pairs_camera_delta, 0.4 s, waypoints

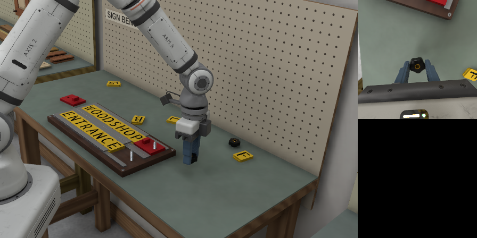R 33 100 1133, -5 90 44, 46 -37 81, 35. Base. Camera 651, 6 -90 -43

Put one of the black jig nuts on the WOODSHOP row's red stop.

position x=-77 y=-42 z=+68 rotation rx=+2.0 ry=-32.2 rz=-15.1 grip=-9 | base forward=+0 left=+0 turn_left=+0.0
